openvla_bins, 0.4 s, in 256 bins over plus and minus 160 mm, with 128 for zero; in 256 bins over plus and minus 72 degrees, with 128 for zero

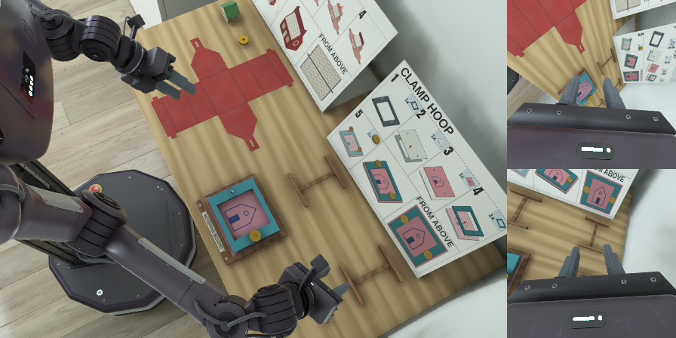R 161 223 933, 61 -5 79, 68 53 -50, 40. L -153 -169 1006, 63 35 69, 76 -12 -64, 39. Base. Camera 1134, 2 -35 -94

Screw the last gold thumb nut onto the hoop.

128 127 128 128 128 128 92 144 100 153 123 122 115 98 128 128 128
